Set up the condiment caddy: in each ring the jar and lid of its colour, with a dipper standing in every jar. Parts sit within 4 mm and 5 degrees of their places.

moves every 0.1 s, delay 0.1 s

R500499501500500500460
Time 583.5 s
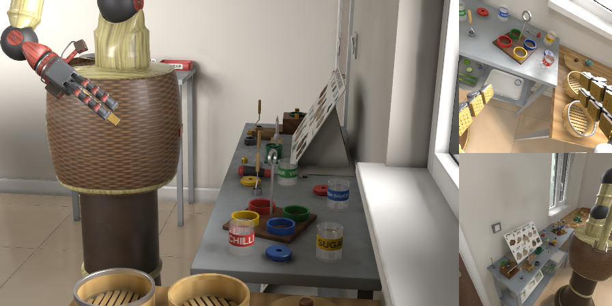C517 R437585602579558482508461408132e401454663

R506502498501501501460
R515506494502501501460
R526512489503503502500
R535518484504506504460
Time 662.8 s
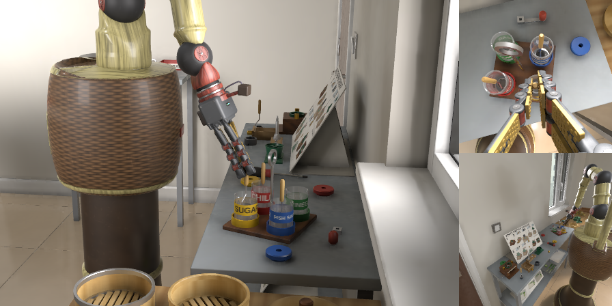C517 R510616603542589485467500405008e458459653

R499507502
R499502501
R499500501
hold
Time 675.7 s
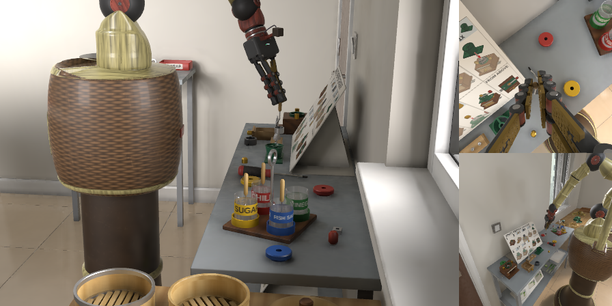C517 R537593697534588468430501429008e449448718

R502498441499513499500
R502498442499513499500
R502498442499513500500
R503499442499512500500
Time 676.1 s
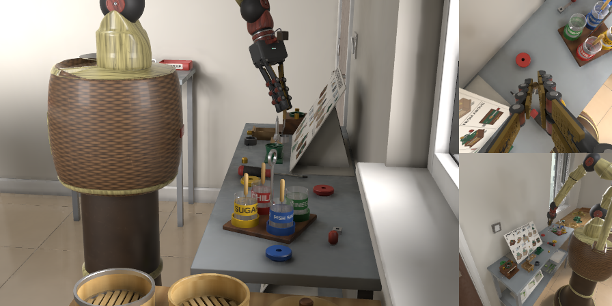C517 R538592673528588462418501442008e454449712

R503499442499511500500
R502498442498511500500
R502498442499511500500
R502498443499510500500
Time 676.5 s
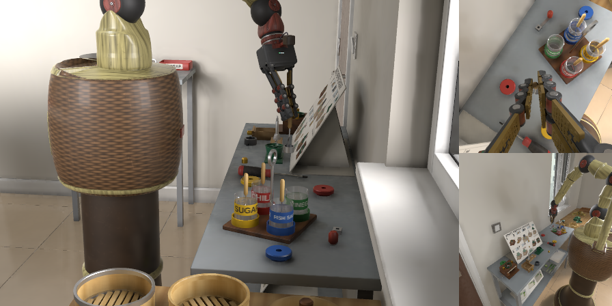C517 R540593649521588458410500456008e462450703

R503499443499509500500
R503500443499508499500
R502503445499508499500
R501509454499507500500
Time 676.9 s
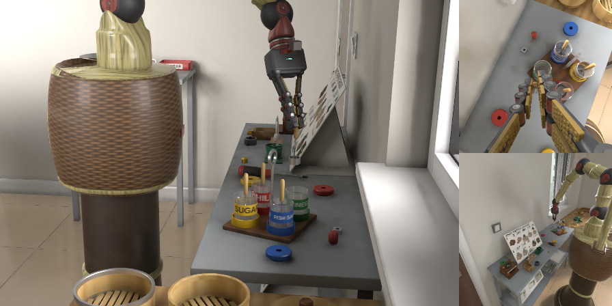C517 R541593625515588456405500468008e469452691

R501515465498505500500
R501516480
R499514493499501499500
R498507500
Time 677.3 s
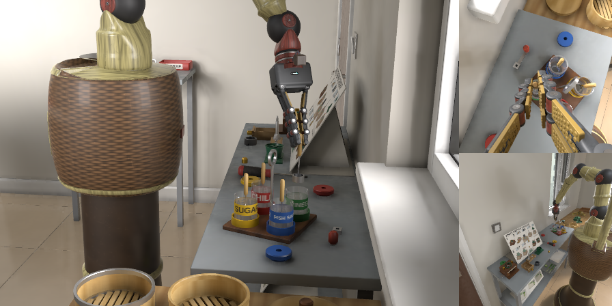C517 R542600612513588454404500474008e475459682

hold
hold
R499499501
hold
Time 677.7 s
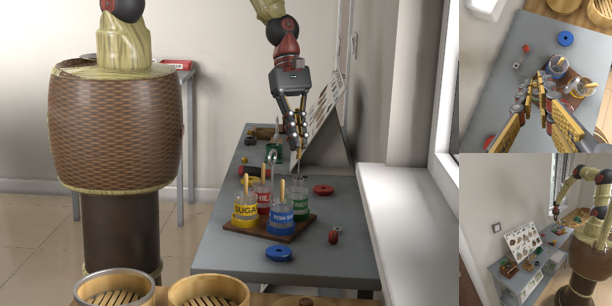C517 R542601612513588454403500474008e475461682

hold
R499498503
hold
R499498503
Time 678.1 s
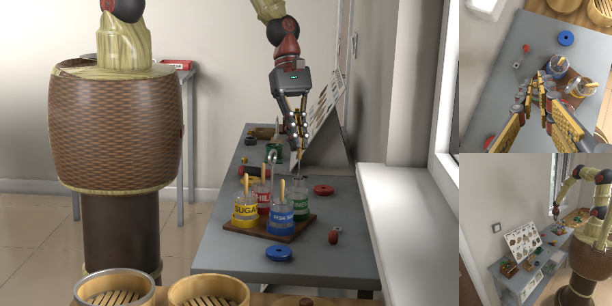C517 R542601612513588454403500474008e475461682

hold
hold
hold
R499511500
R498525500
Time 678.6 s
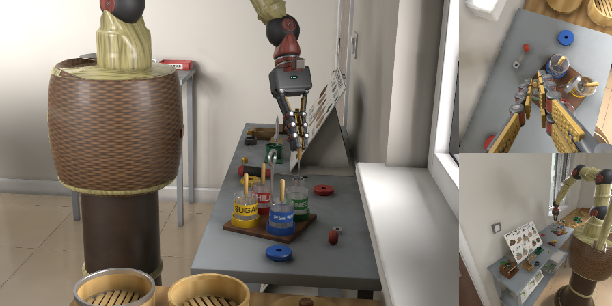C517 R542601612513588454403500474008e476461682

R498533500
R499531500
R498526501
R498518502
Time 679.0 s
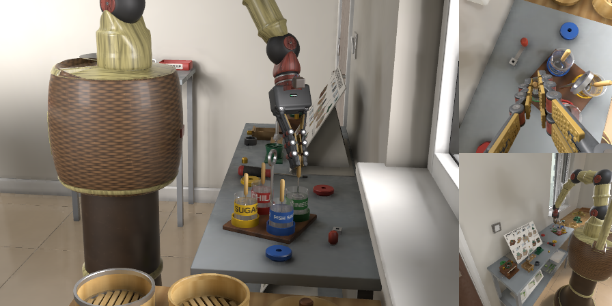C517 R542614612512588454403500474008e479470679

R499510502
R499505502
R499501501
hold
